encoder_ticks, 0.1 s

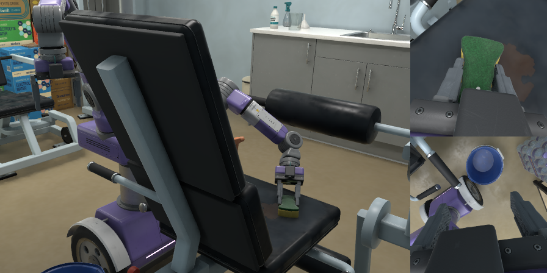R joints 13 -9 -23 97 -20 79 -11, 247 -473 948, 1 0 -100, -40 -92 0, 94. L joints -13 90 -58 52 -75 -62 66, 684 67 585, 40 -62 -67, -85 -53 -1, 46. Torso joints 13. Camera 1269 -1045 1257, -61 71 -34, 76 66 2
2194,1941,1782,3155,1822,2952,1920,94,1897,3076,1388,2644,1199,1345,2802,46,13

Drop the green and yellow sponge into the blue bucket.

2194,1942,1782,3154,1823,2952,1920,94,1868,3058,1395,2724,1183,1299,2728,42,13
